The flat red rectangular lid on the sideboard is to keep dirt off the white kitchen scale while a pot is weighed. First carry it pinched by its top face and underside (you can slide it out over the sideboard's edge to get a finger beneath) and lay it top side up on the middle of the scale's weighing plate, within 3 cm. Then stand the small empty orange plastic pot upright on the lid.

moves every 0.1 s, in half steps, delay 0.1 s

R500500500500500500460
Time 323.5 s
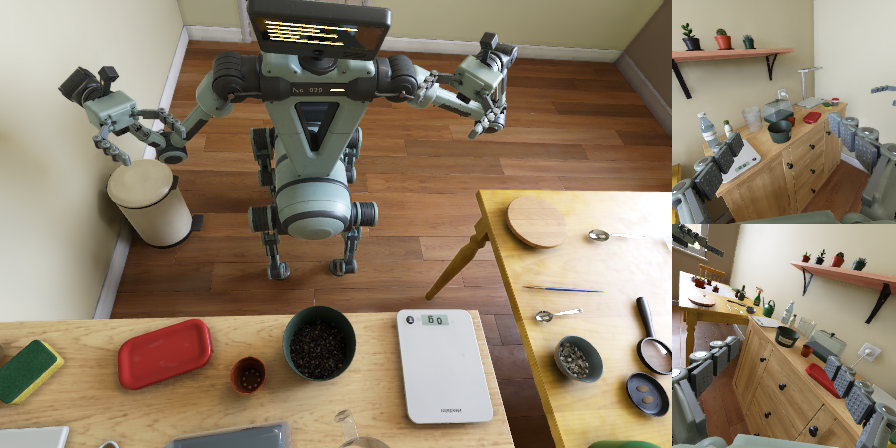C558 R423637381580507440442484420116e392711448 L563611388440507420420491559116e636676469

R500500493501502502460
R503500482505504504460
R508500463511510507500
R509500441516516511500
R512498423520520514460
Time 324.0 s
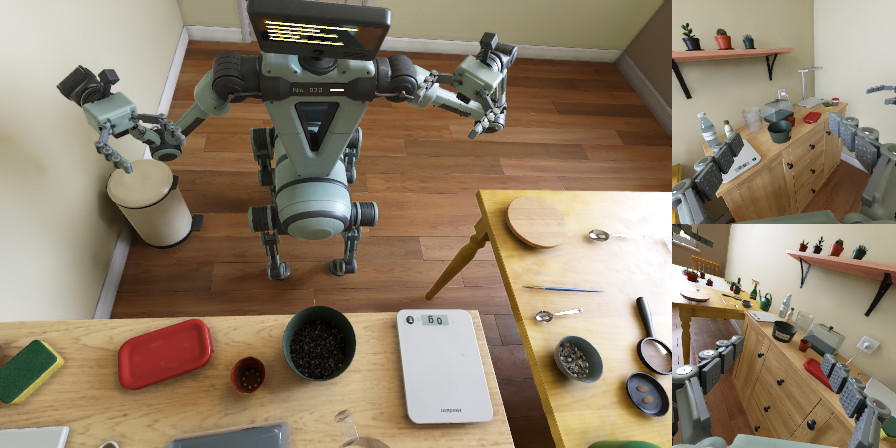C558 R425637373575516436437487423096e385704447 L563611388440507420420491559116e636676469

R512496411521524515460
R512498404520526514460
R511500402520526514460
R512500400522526513460
R514502398521528511462
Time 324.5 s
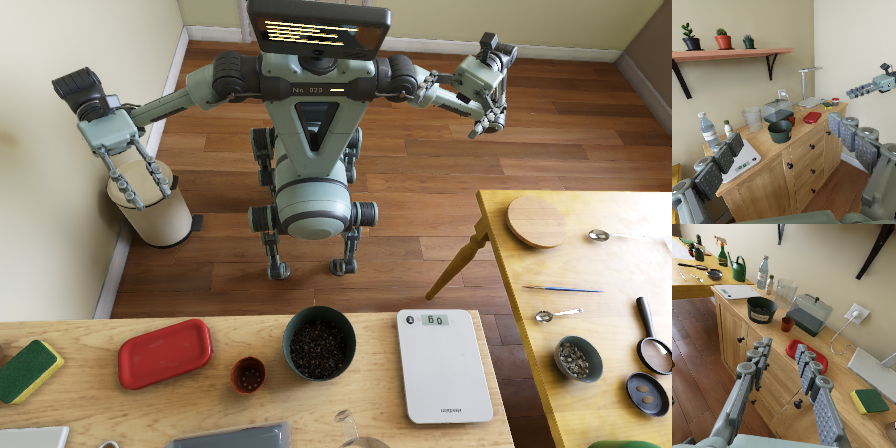C558 R428637346556540427423492437023e367676441 L563611388440507420420491559116e636676469

R512506400520528509500
R511512398521528508500
R510516401520528507500
R510522403520530507500e523326453
R510530408521530504500e543350439
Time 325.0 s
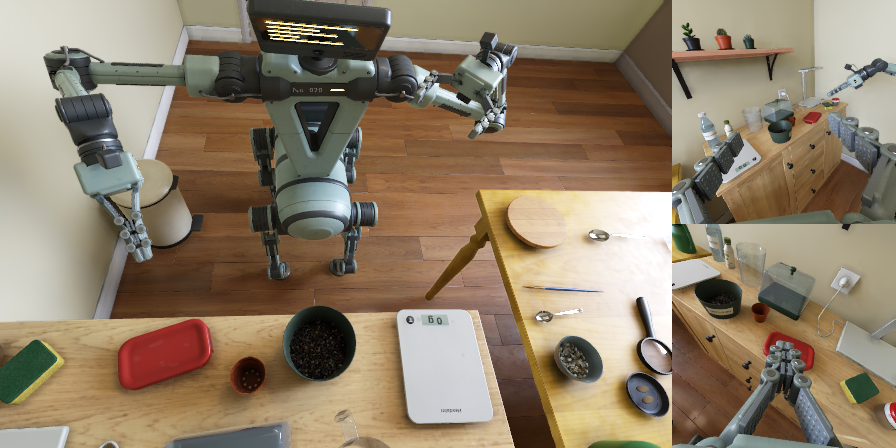C558 R431641318532560426409497458000e364628430 L563611388440507420420491559116e636676469

R510536412522528501500e557378428
R507542421522528501500
R507550430522528498500
R506558443523526496500
R503564454523526496500
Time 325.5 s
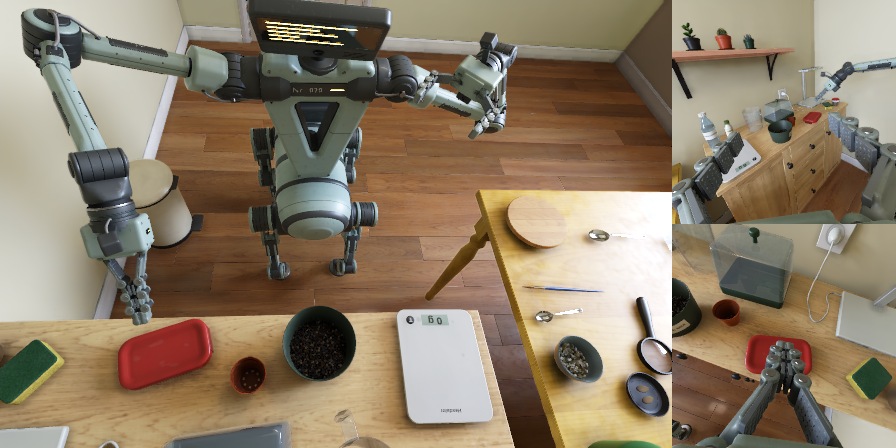C558 R434654298514575436402504482000e381603410 L563611388440507420420491559116e636676469

R502568464523526496500
R502568476525526495500
R500566484524524493500
R499558491522520494500e528514457
R500546496519516496500
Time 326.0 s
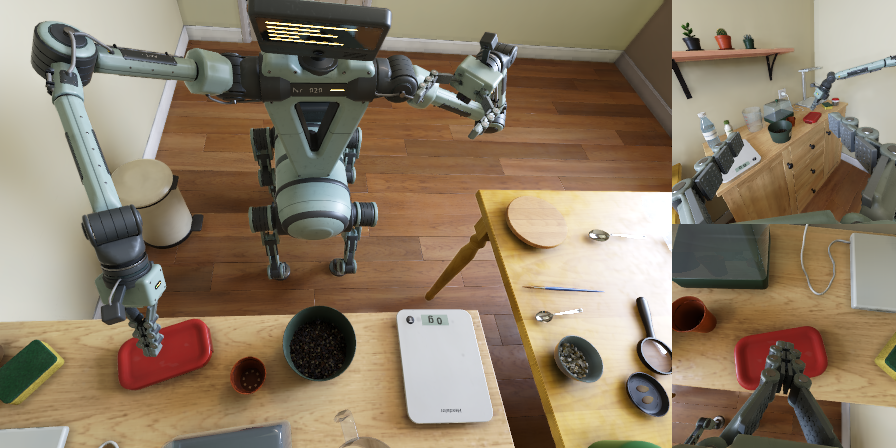C558 R434672291506588453401510507000e393602395 L563611388440507420420491559116e636676469

R501530497512510497500
R500514500505506497500
hold
hold
R500500500
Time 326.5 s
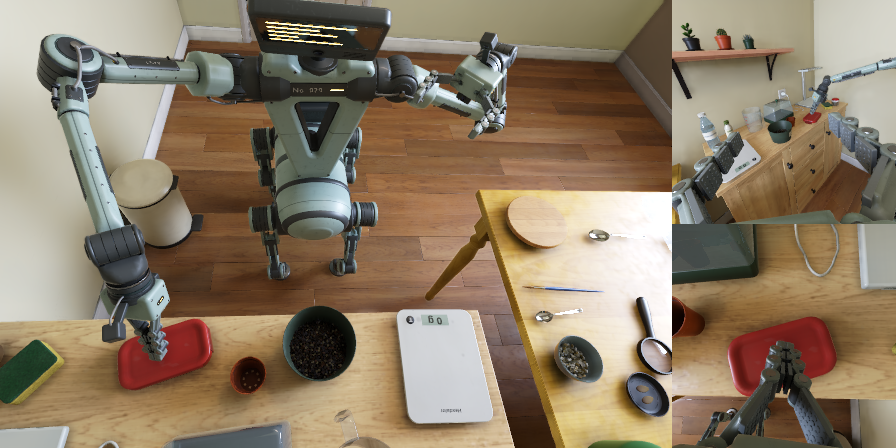C558 R434676291505591458402512513000e395603392 L563611388440507420420491559116e636676469

R500504500
R500510500
R500518500
R501522502
R500518504
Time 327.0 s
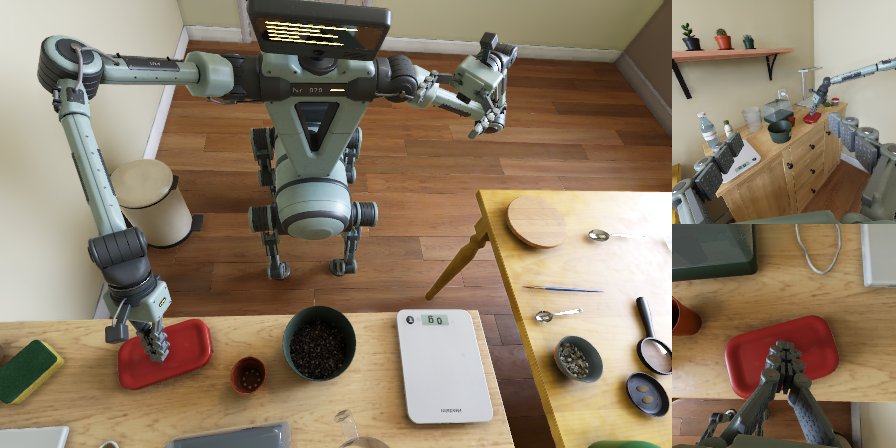C558 R434680291505591458401512513000e395604392 L563611388440507420420491559116e636676469

R497512511
R494512525
R491512536
R490512541
R489512544
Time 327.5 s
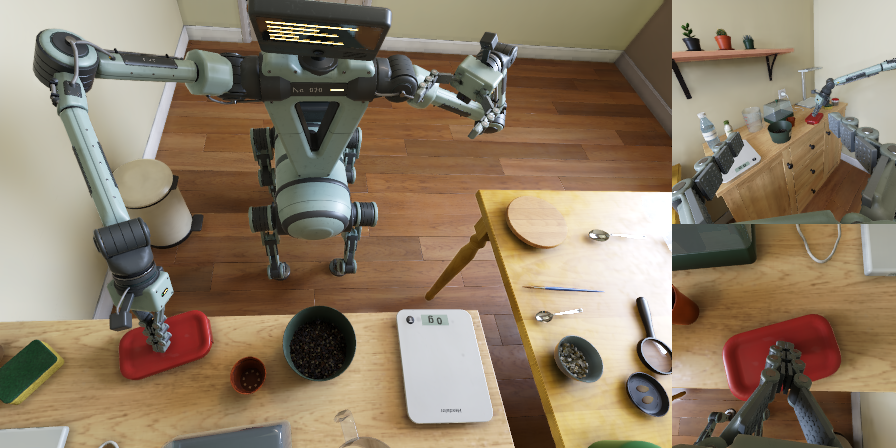C558 R433680298505590457402512513000e391603397 L563611388440507420420491559116e636676469

R491512536
R494512522
R497512511
hold
hold
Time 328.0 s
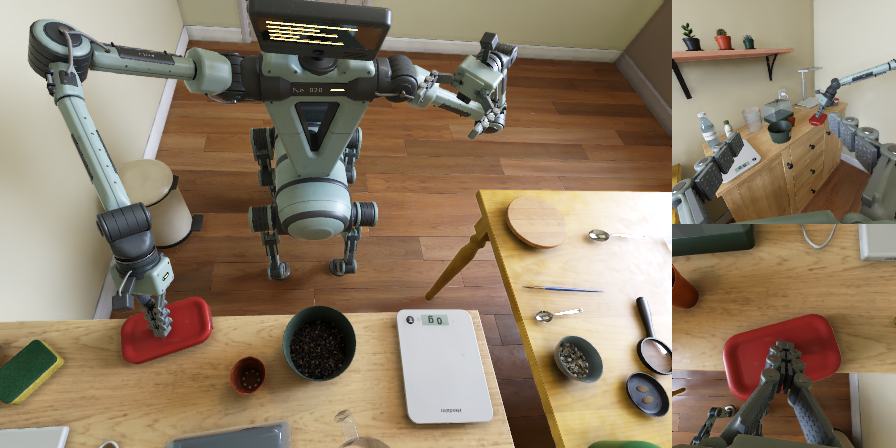C558 R432680303505590457402512513000e388603401 L563611388440507420420491559116e636676469

hold
R498506504
R498498504
R498484501500502496500e490506506
R498470501497504490500
R498466504495506480500
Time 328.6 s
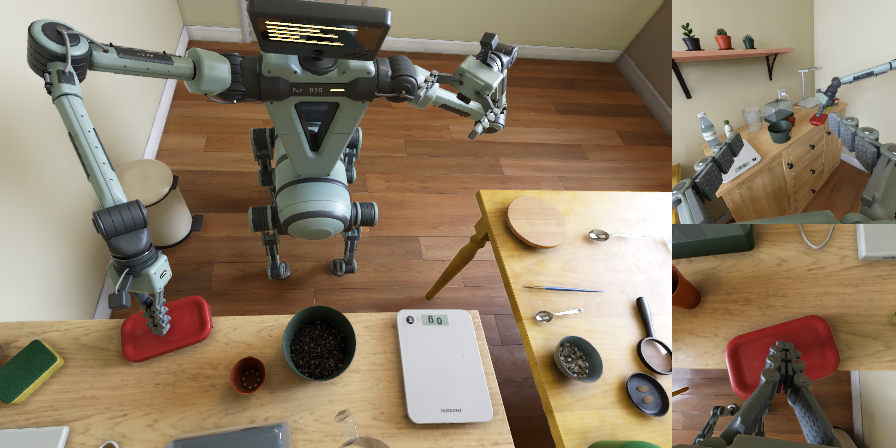C558 R431677303508590456402515514000e386603403 L563611388440507420420491559116e636676469

R497468507492508472500
R496472509490508468500
R497474514490510468500
R500478519491512466500
R499482522491510466540
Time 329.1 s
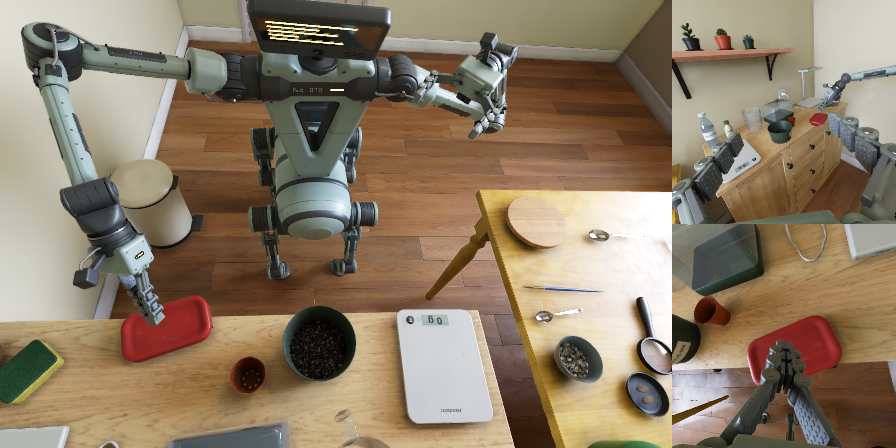C558 R431669307529580447413545520000e374613414 L563611388440507420420491560116e636676469

R498486524491510466540
R499490526492512467540
R501492529490512468540
R502494531489512467540
R502500534492514467540
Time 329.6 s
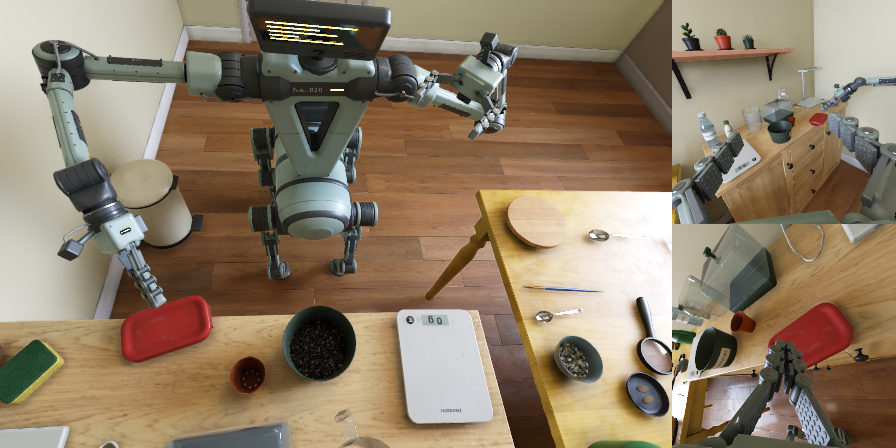C558 R430666315546562436435572523011e363634429 L563611388440507420420491560116e636676469

R504502535490514468535
R507504535490514468500
R506508534490514468500e506608552
R508512533489516469500e512596558
R510516532487516470500
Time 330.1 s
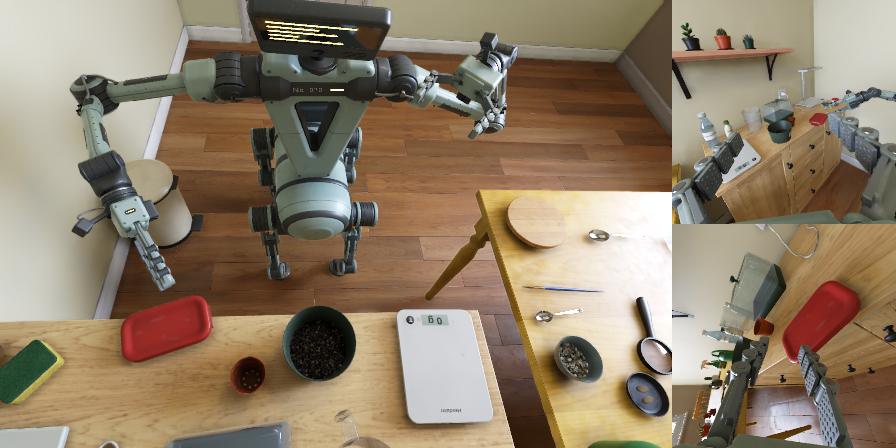C558 R432667324551540423463590522046e363665444 L563611388440507420420491559116e636676469

R512520528487516470500
R513528522486518473500
R515538514485518474500
R514544508485518474500
R512548500483518475500
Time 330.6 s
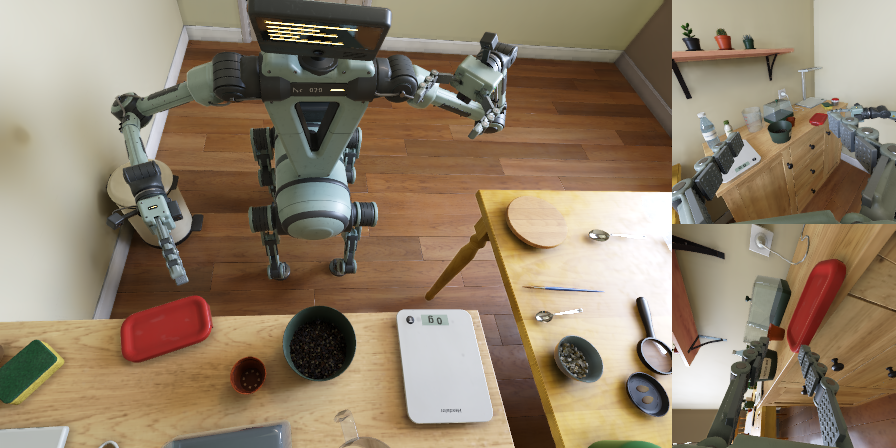C558 R436676329544515411492599512046e375691458 L563611388440507420420491559116e636676469

R511548496483516480500
R509540495488512484500
R506528494492508491500
hold
R500504500
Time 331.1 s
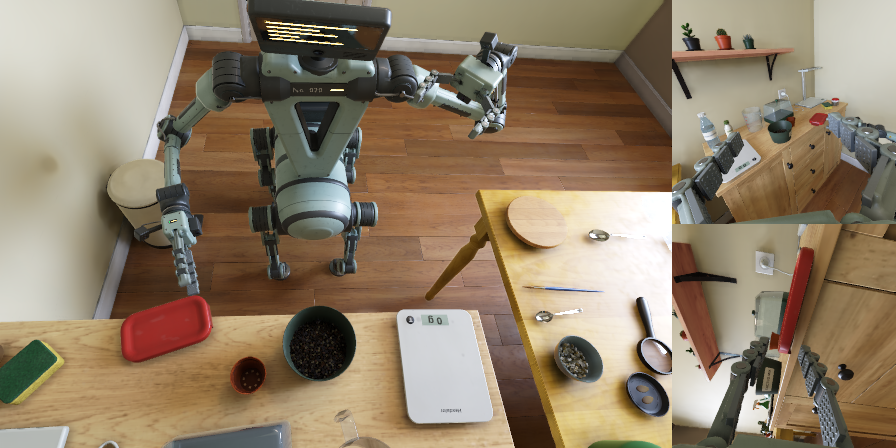C558 R438685328535500406505600502046e392709464 L563611388440507420420491559116e636676469

R498500501500500500500
hold
hold
R504500491
R508500481e503506477
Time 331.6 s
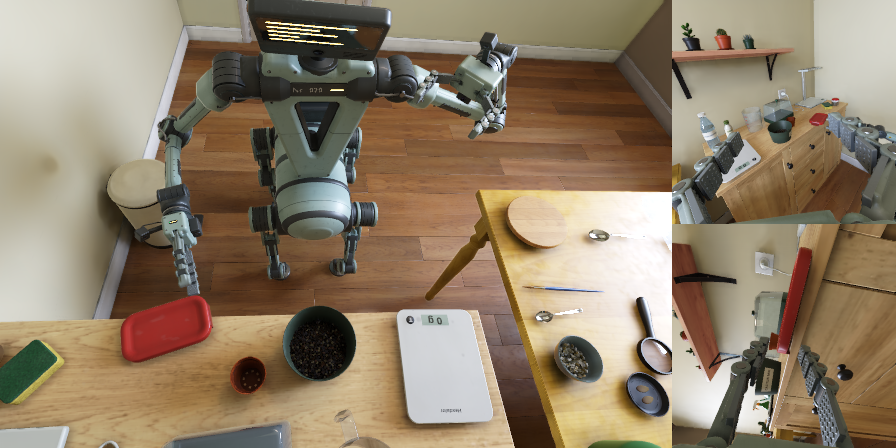C558 R438685328535500406505600502046e392710463 L563611388440507420420491559116e636676469

R511500472
R514500468
R510500473
R506500483
R504500491
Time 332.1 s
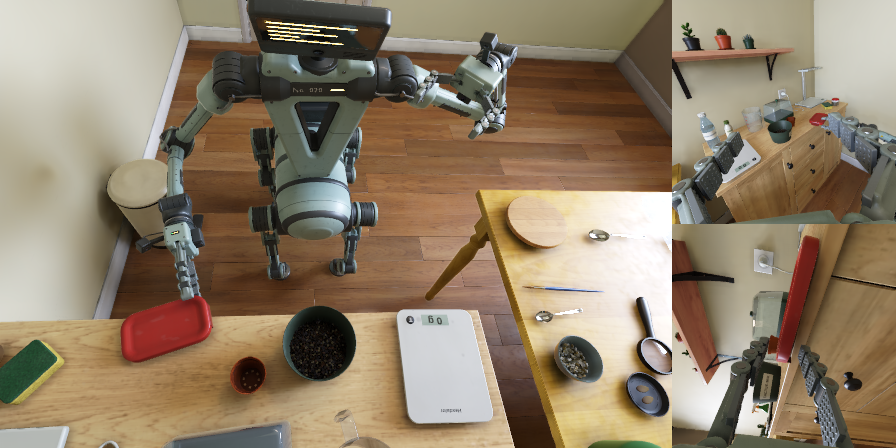C558 R440685320535500406505600502046e395713455 L563611388440507420420491559116e636676469

hold
R500500500
R500500500500500500460
R500500500500500500460
R500500500500500500460
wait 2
R500500500500500500461
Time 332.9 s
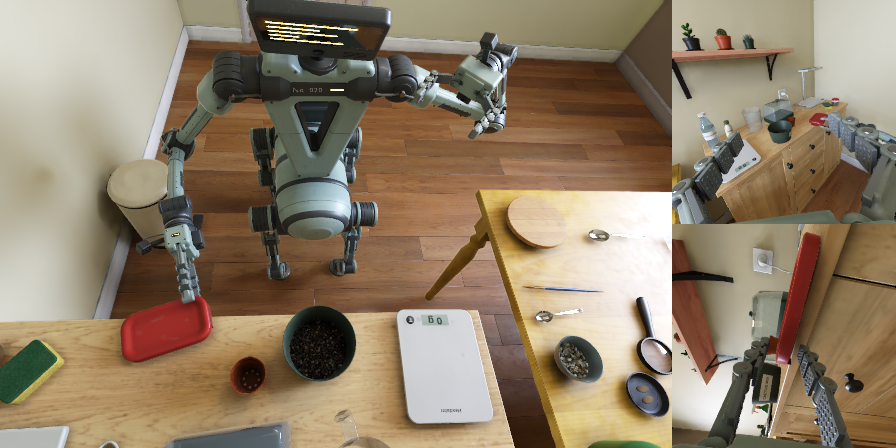C558 R441685320535500406505600502033e395713454 L563611388440507420420491559116e636676469

hold
hold
hold
hold
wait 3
R500492500
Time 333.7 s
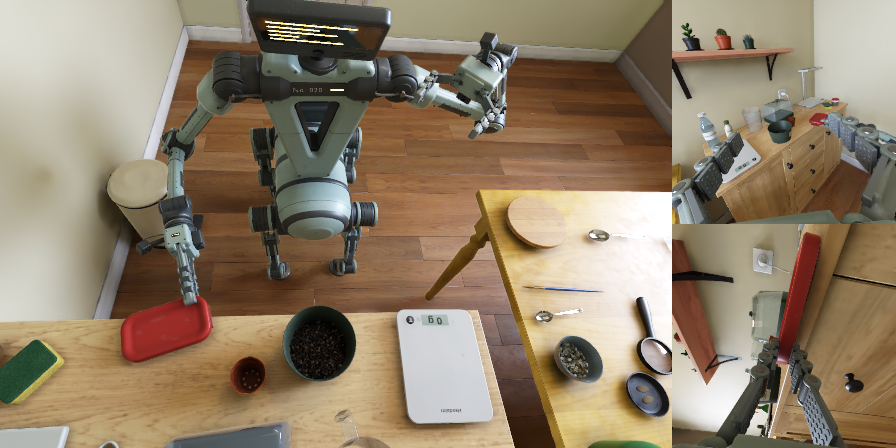C558 R441685320535500406505600502016e395713454 L563611388440507420420491559116e636676469

R500482500
R500470500
R500464500e493496485
R498470501
R500478500
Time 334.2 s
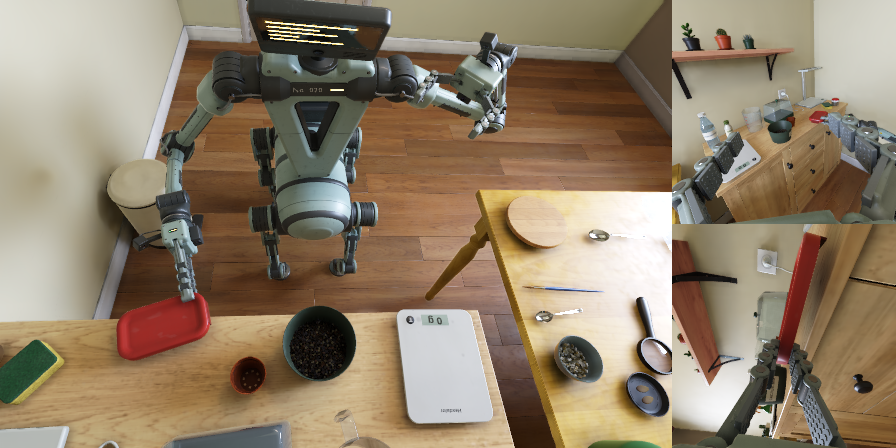C558 R441678320535500406505600502016e395713451 L563611388440507420420491559116e636676469

R500488500
hold
hold
hold
R512492497500496500500
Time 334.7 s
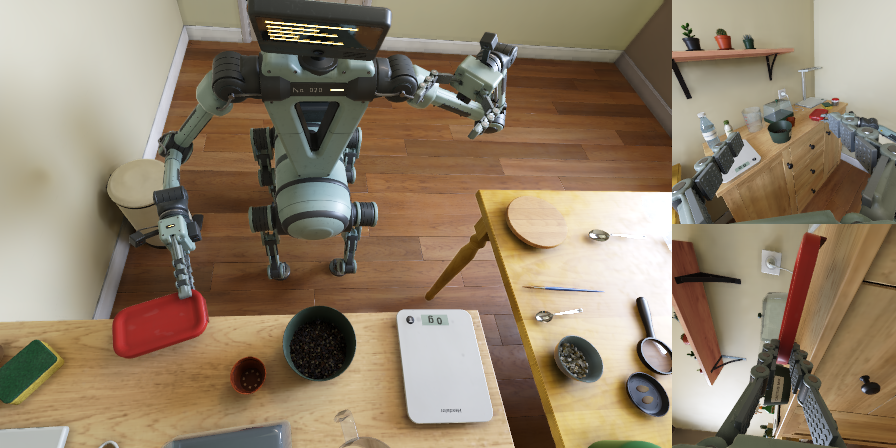C558 R441676320535500406505600502016e395713450 L563611388440507420420491559116e636676469

R526480496501492502500
R548466495505488504500
R569454494506482506500e481480430
R582450493505480509500e484474414
R589452493505480509500e497478409
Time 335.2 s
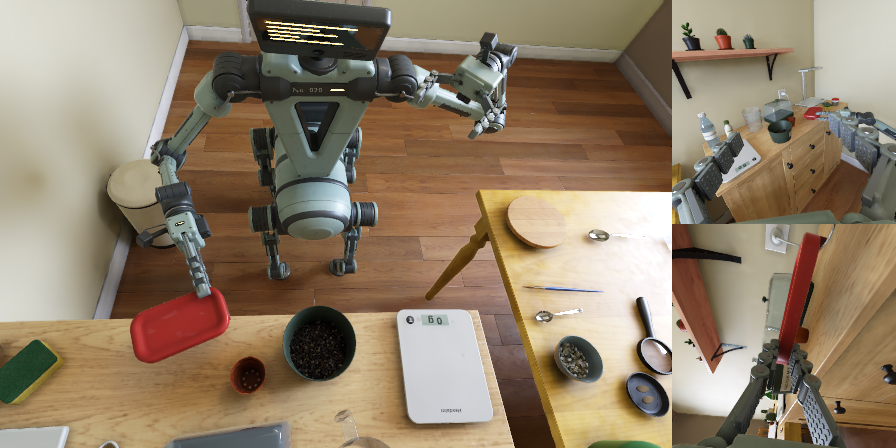C558 R456667318547505412500600506016e392709435 L563611388440507420420491559116e636676469

R594456493506482506500e513482406
R596462494506482506500e525484406
R598466493504482507500e535484407
R601470493503482505500e545486412
R603474492505484504500e555486416
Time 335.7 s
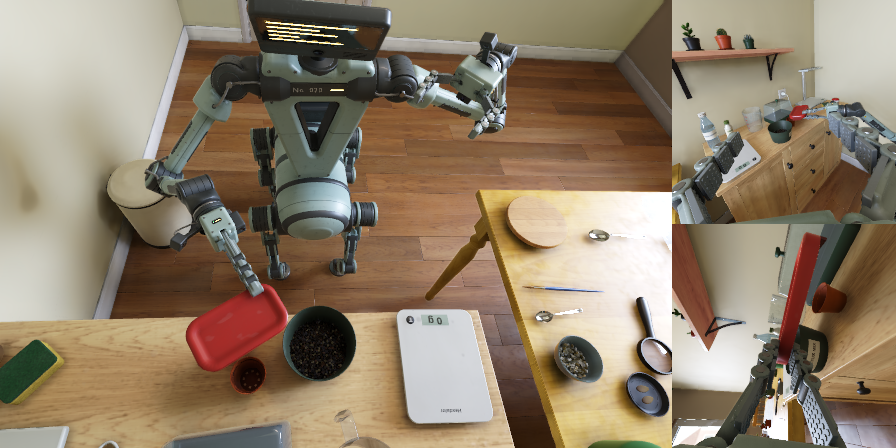C558 R483656316560513421492599511016e400705408 L563611388440507420420491559116e636676469

R603478492505486504500
R603484492503486505500
R604490491503486505500
R604494491503486505500e568484443
R604500491505486504500e568482450
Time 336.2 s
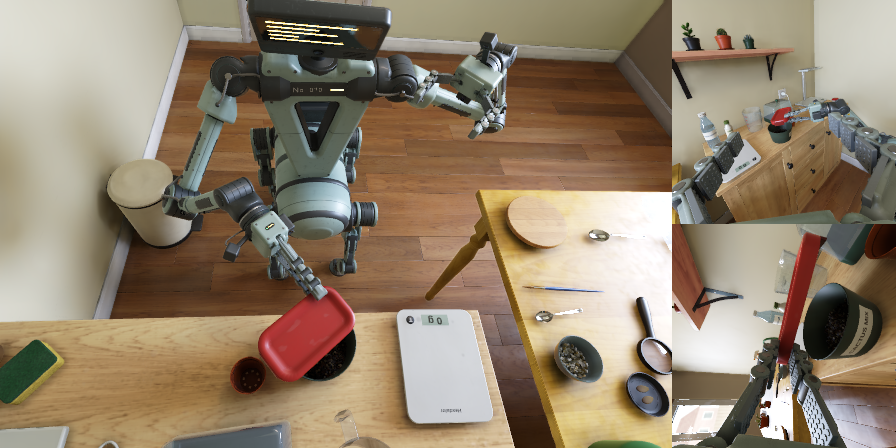C558 R511652313569520430486598513016e419701389 L563611388440507420420491559116e636676469

R604506491505488504500e573486459
R604512491503490505500e573488466
R603518489502490503500e571490474
R602524488504490502500e569490479
R599532487504490502500
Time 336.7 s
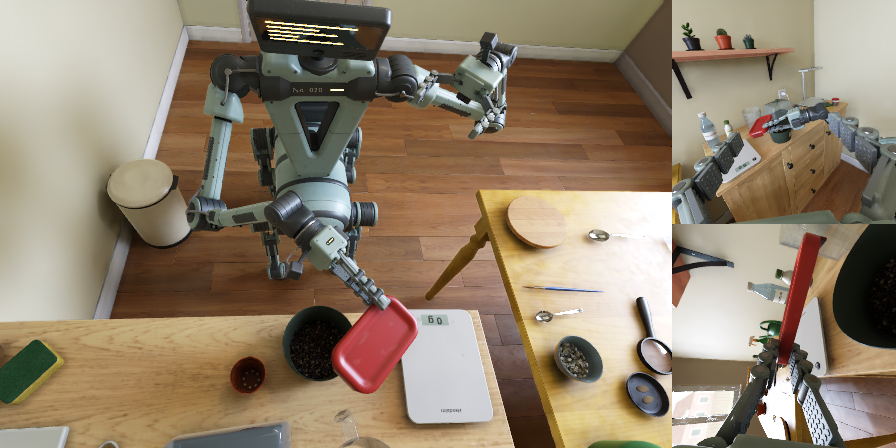C558 R540656310575525438480597515016e438697380 L563611388440507420420491559116e636676469

R597536486504492502500
R594542486502492503500
R589548484503492505500
R579550483504494502500
R567546483503494501500
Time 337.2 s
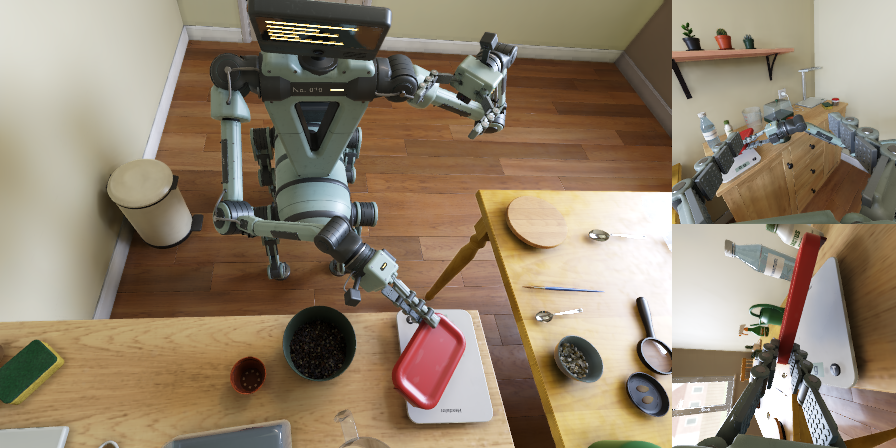C558 R564668305578530445475595517016e456695378 L563611388440507420420491559116e636676469

R551538484
R535528488
R521518492500500500500
R511510496
hold
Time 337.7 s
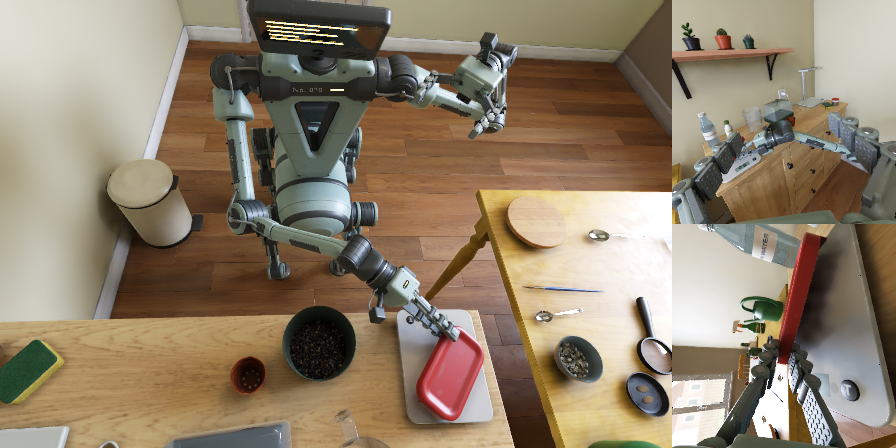C558 R573675302579531447474595517016e462694378 L563611388440507420420491559116e636676469

hold
R500500500
hold
R500502500500500500526
hold
R500500500
hold
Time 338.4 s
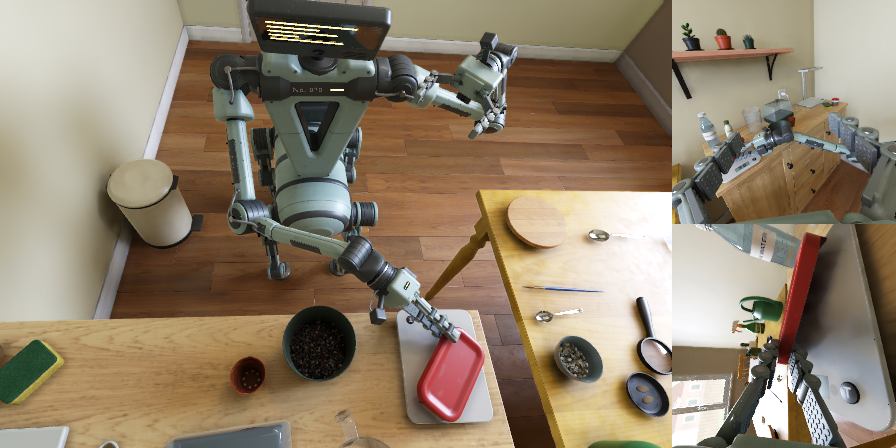C558 R573675302579531447474595517016e462694378 L563611388440507420420491559116e636676469

hold
hold
hold
hold
hold
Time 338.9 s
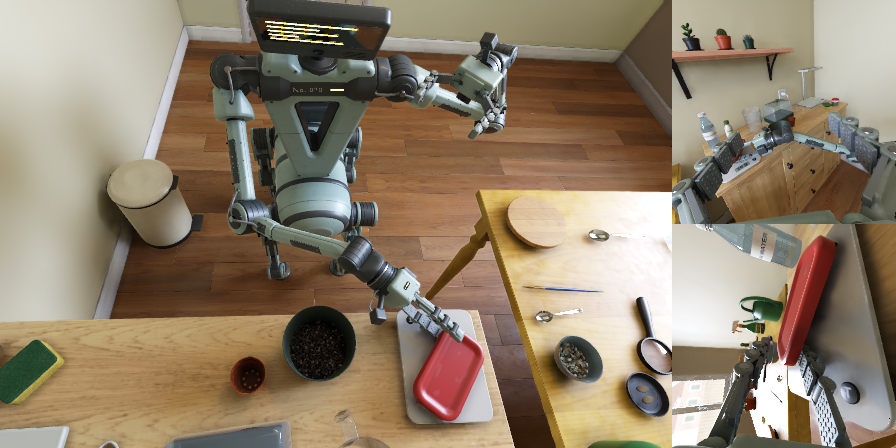C558 R573675302579531447475595517042e462694378 L563611388440507420420491559116e636676469

R502500499503500505500
R503500498506500510500e504476484
R505500497512500516500
R504500495516500523500
R503498498518500526500
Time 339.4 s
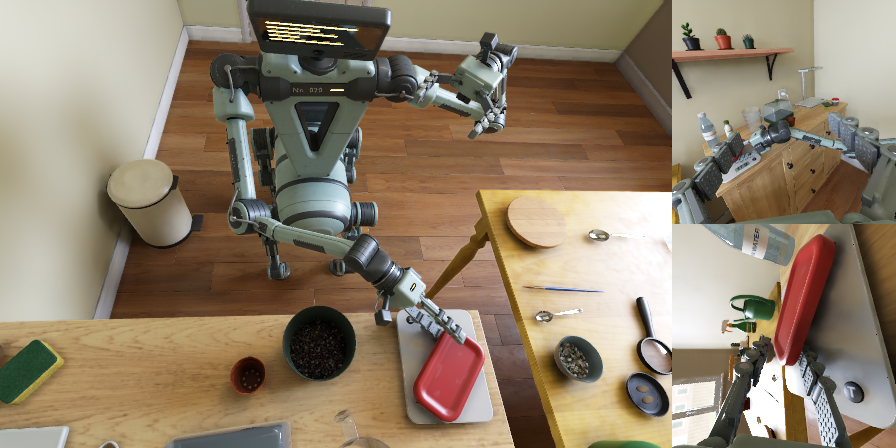C558 R574675301574545450463590525042e465686373 L563611388440507420420491559116e636676469

R500500500518500526500
R496500505516500527500
R491500508514500524500
R484500512512500516500
R478500513505500509500
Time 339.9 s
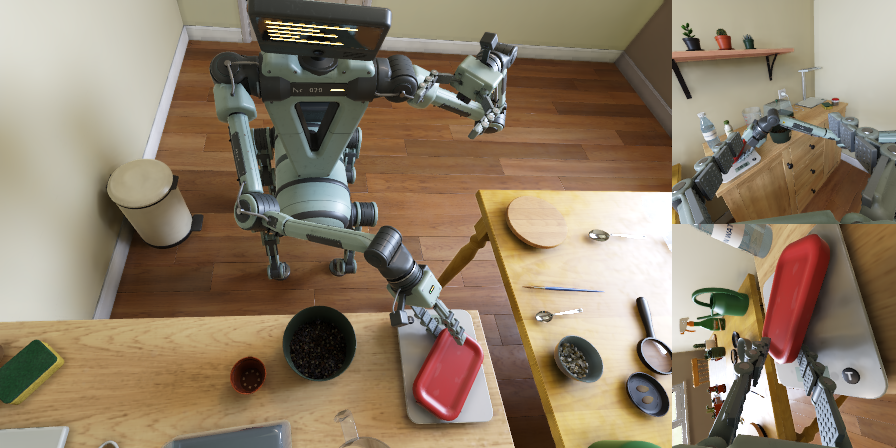C558 R572675303562567458445574537042e471673369 L563611388440507420420491559116e636676469

R474496515502500503500
R474494515
R481492511
R490494506
hold
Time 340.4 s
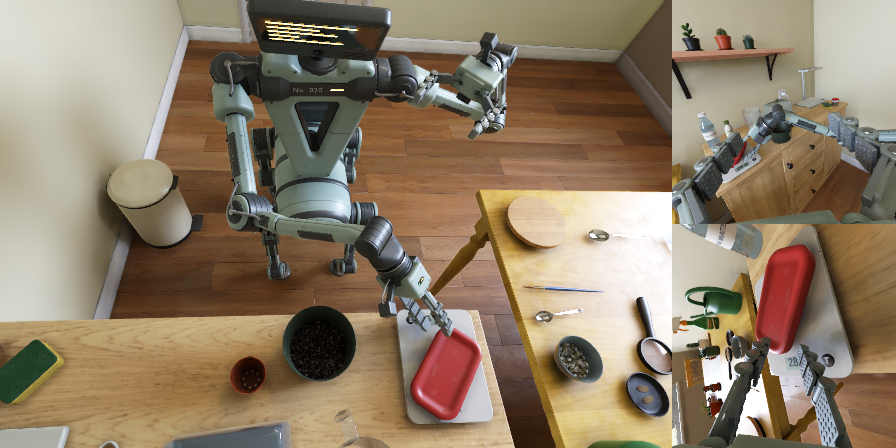C558 R567673307561568459444573538042e466675368 L563611388440507420420491559116e636676469

R498500501
hold
hold
R496486500499500505500
R486468499496502512500
R466448497491506520500
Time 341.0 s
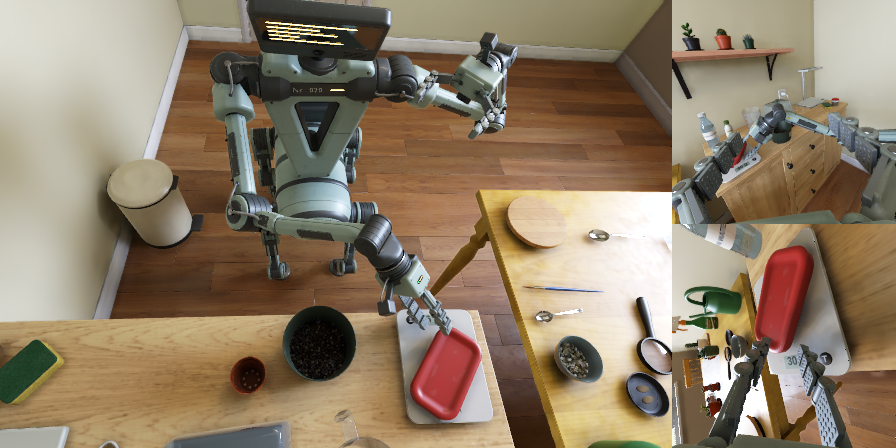C558 R566671307559569458442572538042e466672367 L563611388440507420420491559116e636676469

R445438493489508525540
R423440488490506529540
R407454481489506532540
R398470475490506529540
R395480472491506528540
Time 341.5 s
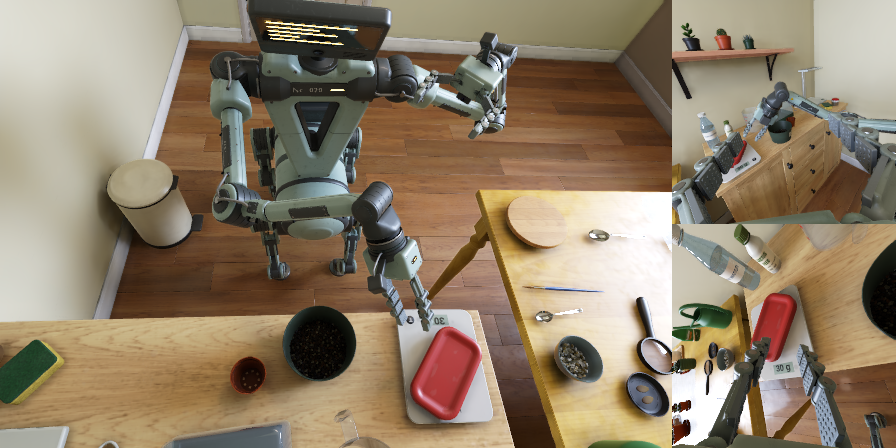C558 R546657304537577447427559535043e458658362 L563611388440507420420491559116e636676469

R394492470491504528540
R395498469492504526532
R393504469493504523500e425478499
R395510469493502523500
R395516469496500524500
